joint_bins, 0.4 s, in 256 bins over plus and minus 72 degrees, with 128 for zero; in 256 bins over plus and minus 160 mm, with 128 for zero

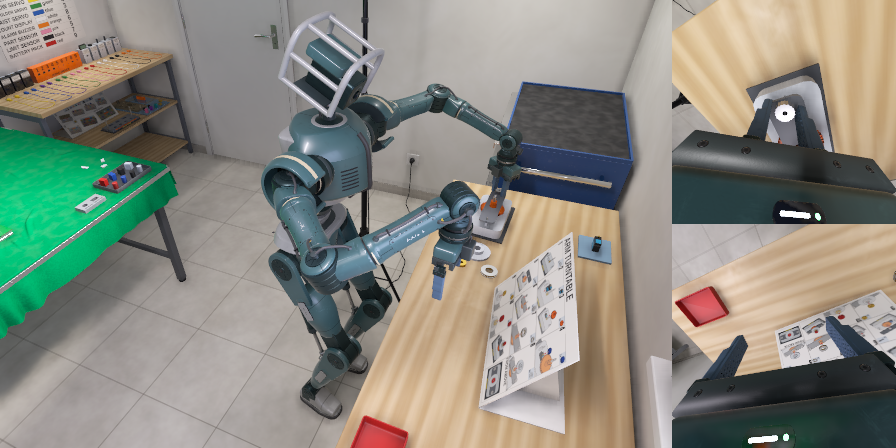R joints 88 45 -64 91 89 -115 46, 487 -252 312, 0 0 -100, 0 100 0, 110. L joints 87 74 -104 82 91 -74 -112, 439 503 85, -1 1 -100, 87 -50 -1, 33. Torso joints 417. Base. Camera 669 -993 1037, -42 67 -61, 86 51 -3

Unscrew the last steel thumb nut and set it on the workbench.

128 128 128 128 128 128 128 255 124 128 133 127 127 126 41 77 128 128 128 128
